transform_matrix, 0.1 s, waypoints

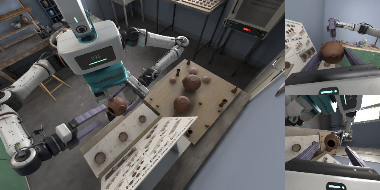R 474 -59 338, -45 78 -42, 2 48 88, 114. L 432 20 292, 43 -90 -3, -86 -42 28, 95. Base. Camera 766 70 836, -53 13 -84, 37 93 -9
right matrix: -0.891 0.018 -0.454 0.474 -0.390 0.481 0.785 -0.059 0.232 0.876 -0.422 0.338; gripper: 0.114
left matrix: 0.266 -0.861 0.434 0.432 0.097 -0.424 -0.900 0.020 0.959 0.282 -0.029 0.292; gripper: 0.095
base: 0.000 0.000 0.000

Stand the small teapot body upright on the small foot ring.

right matrix: -0.891 0.019 -0.453 0.474 -0.388 0.487 0.783 -0.059 0.235 0.873 -0.426 0.338
left matrix: 0.193 -0.886 0.422 0.439 0.169 -0.394 -0.904 0.003 0.967 0.245 0.074 0.304; gripper: 0.085
